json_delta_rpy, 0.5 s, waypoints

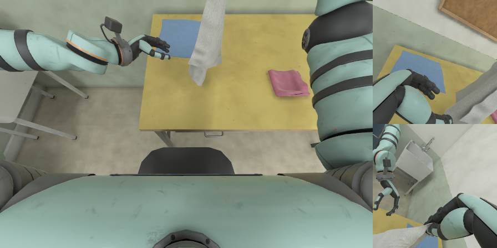R 502 -67 1239, 6 12 -99, 43 89 13, 0, tips 11 38 104, 19 40 105, 3 40 106. L 463 62 1030, 2 -92 -39, -96 -12 24, 40, tips 13 -13 104, 18 -66 105, 3 -66 105. Base. Head 0 63. Camera 126 1 1325, 32 0 -95, 0 -100 0

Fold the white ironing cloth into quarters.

{"right": {"position": {"x": -0.3, "y": -0.1, "z": 0.2}, "thumb": {"thumb_x": 6.2, "thumb_y": 31.8, "thumb_z": -19.5}, "index": {"index_x": -4.7, "index_y": -23.2, "index_z": -14.2}, "middle": {"middle_x": 2.2, "middle_y": -13.7, "middle_z": -8.8}}, "left": {"position": {"x": -1.2, "y": -34.0, "z": -6.4}, "rotation": {"roll": -1.9, "pitch": -2.6, "yaw": -0.5}, "thumb": {"thumb_x": 0.1, "thumb_y": 0.3, "thumb_z": 0.0}, "index": {"index_x": 0.0, "index_y": -0.2, "index_z": 0.0}, "middle": {"middle_x": 0.0, "middle_y": -0.1, "middle_z": 0.0}}, "head": {"pan": 0.0, "tilt": -0.1}}
